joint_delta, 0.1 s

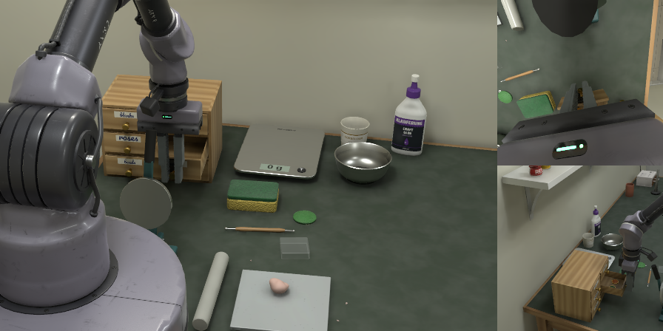R joints 0 56 85 -13 47 -16, 559 -6 828, -2 -1 -100, -7 100 -1, 13. Torso joints 148. Camera -734 -372 1600, 86 15 -49, 18 -98 1

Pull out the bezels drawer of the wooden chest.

R500501499498503500515
